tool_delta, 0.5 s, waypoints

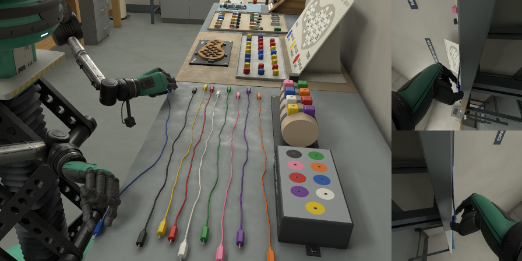R -171 498 533, 15 47 -87, 87 -48 -11, 10, tips 15 29 125, 15 65 126, 7 43 74, -9 40 65, -21 39 59. L -81 500 1153, 35 47 81, -87 49 9, 10, tips 15 -29 125, 15 -64 126, 7 -44 75, -10 -40 66, -21 -39 59. Base. Camera 508, 1 49 87, 100 -1 0

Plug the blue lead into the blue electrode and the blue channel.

R503499502500465500501t500500500i500500500m500500500r500500500l501500499 L502501499495462499499t500500500i500500500m500500500r500500500l500500500 B500500500
